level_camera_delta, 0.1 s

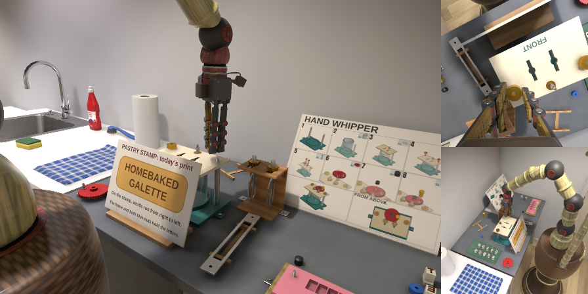R -15 243 730, -1 100 -1, -54 0 84, 29. Base. Camera 448, 1 33 95, 100 -3 0

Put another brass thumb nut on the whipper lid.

R503500502502500499471 B500500500
